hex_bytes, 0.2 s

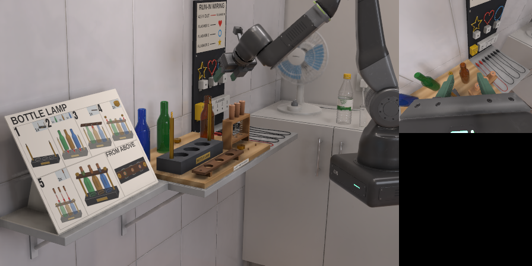R 89 319 1915, -36 63 69, 88 0 47, 55. Camera 586, 0 26 97, 100 -2 0

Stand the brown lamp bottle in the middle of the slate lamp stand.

7F67D081F8097F37E880B
